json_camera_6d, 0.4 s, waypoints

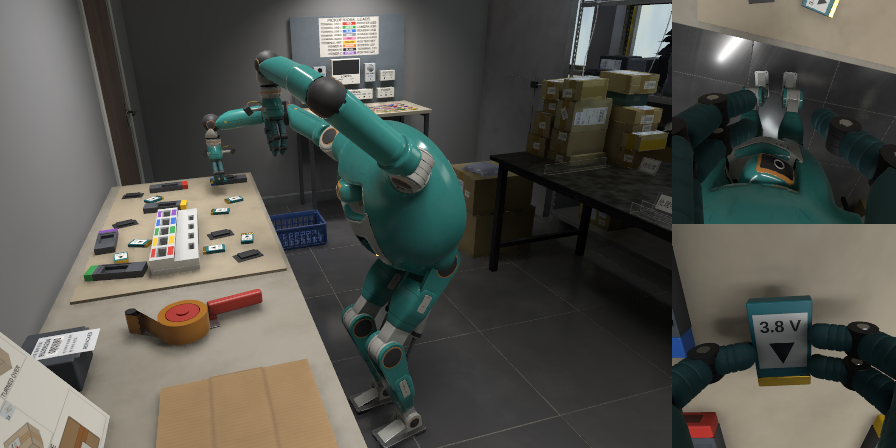R -487 -182 1995, 3 93 38, 34 35 -87, 32, tips 0 -27 129, 12 23 130, -12 23 130. L -178 -222 1412, 3 92 38, -43 -33 84, 38, tips 0 28 145, 12 -27 146, -12 -27 146. Base. Camera 637, -3 -92 -38
{"right": {"position": [-0.487, -0.182, 1.995], "rotation": [0.941, -0.151, 0.304, 0.338, 0.347, -0.875], "gripper": 0.032, "thumb": [0.000, -0.027, 0.129], "index": [0.012, 0.023, 0.130], "middle": [-0.012, 0.023, 0.130]}, "left": {"position": [-0.178, -0.222, 1.412], "rotation": [-0.904, 0.191, -0.382, -0.426, -0.334, 0.841], "gripper": 0.038, "thumb": [0.000, 0.028, 0.145], "index": [0.012, -0.027, 0.146], "middle": [-0.012, -0.027, 0.146]}, "base": [0.000, 0.000, 0.000]}

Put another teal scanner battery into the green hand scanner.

{"right": {"position": [-0.520, -0.192, 1.930], "rotation": [0.408, -0.359, 0.839, 0.913, 0.134, -0.386], "gripper": 0.018, "thumb": [0.000, -0.021, 0.127], "index": [0.012, 0.018, 0.129], "middle": [-0.012, 0.018, 0.129]}, "left": {"position": [-0.178, -0.222, 1.412], "rotation": [-0.904, 0.191, -0.382, -0.426, -0.334, 0.841], "gripper": 0.038, "thumb": [0.000, 0.028, 0.145], "index": [0.012, -0.027, 0.146], "middle": [-0.012, -0.027, 0.146]}, "base": [0.000, 0.000, 0.000]}
